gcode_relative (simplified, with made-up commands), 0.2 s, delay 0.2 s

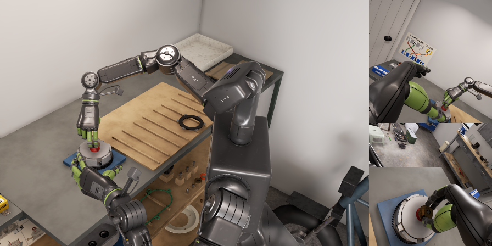R 526 -223 106, -1 0 -100, -15 99 0, 24, tips 15 27 125, 24 67 126, 6 66 126, -10 40 66, -21 39 59. L 408 108 304, 16 -96 -24, -97 -10 -24, 96, tips 15 12 123, 21 -106 124, 4 -106 125, -13 -107 122, -28 -104 102. Base. Camera 135 987 1107, 4 -81 -58, -99 -11 9

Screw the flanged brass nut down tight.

T1 G91 G1 X0.0 Y-0.5 Z-0.6 A0.1 B0.1 C-6.5 S6.2
T1 M100 (thumb) 1.7 20.1 -6.6
T1 M100 (index) -0.8 -8.9 -3.8
T1 M100 (middle) 0.0 -8.7 -4.6
T1 M100 (ring) 0.0 0.0 -3.2
T1 M100 (little) -0.1 -0.2 -3.3
